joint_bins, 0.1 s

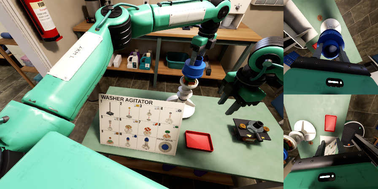R joints 93 40 -80 115 -84 100 135, 503 -148 342, 0 0 -100, -86 -50 0, 38. L joints 105 5 -98 56 106 -93 110, 714 -7 382, 0 1 -100, 87 -50 -1, 52. Torso joints 651. Base. Camera 130 30 702, 63 27 -73, 39 -92 0

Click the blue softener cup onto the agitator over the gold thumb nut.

128 128 128 128 128 128 128 88 129 133 128 133 128 127 128 97 128 128 128 128
